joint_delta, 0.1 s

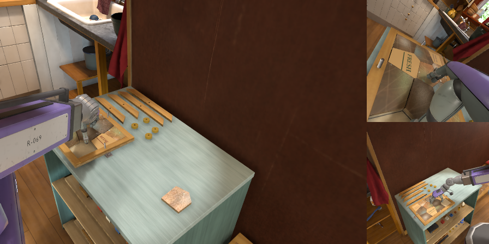R joints -51 68 42 32 -33 -48, 374 506 32, 3 9 -100, 23 97 9, 89, tips 15 -5 122, 24 99 121, 7 99 123, -9 32 78, -18 33 70. Torso joints 696. Base. Camera 215 -376 719, 46 67 -58, 86 -50 10

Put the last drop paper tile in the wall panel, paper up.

R500506498495495506499t500502500i500499501m500499500r500500500l500500500
